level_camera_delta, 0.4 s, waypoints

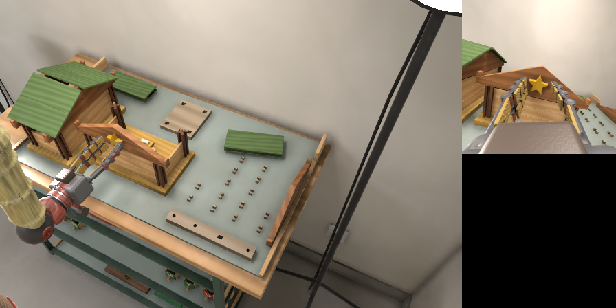R -337 841 712, 45 1 89, 85 -31 -42, 57. Base. Camera 1025, 0 77 63, 100 0 0

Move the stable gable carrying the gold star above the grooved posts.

R488495477499500508500 B500500500
